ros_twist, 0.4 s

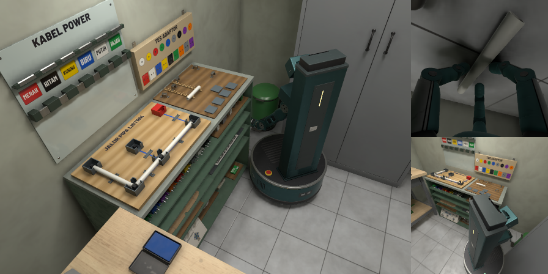R 578 125 24, 19 25 -95, -64 76 7, 38, tips 0 -28 153, 24 14 153, -24 14 152. Base. Camera -1212 896 1823, 71 -18 -68, -29 -95 -6

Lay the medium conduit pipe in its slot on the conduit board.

twist: {linear: {x: -0.016, y: 0.016, z: -0.002}, angular: {x: -0.10, y: 0.08, z: 0.02}}
gripper: {position: 0.039}
thumb: {thumb_x: 0.000, thumb_y: 0.000, thumb_z: 0.000}
index: {index_x: 0.000, index_y: 0.000, index_z: 0.000}
middle: {middle_x: 0.000, middle_y: 0.000, middle_z: 0.000}
cmd_vel: {linear: {x: 0.000, y: 0.000}, angular: {z: 0.000}}
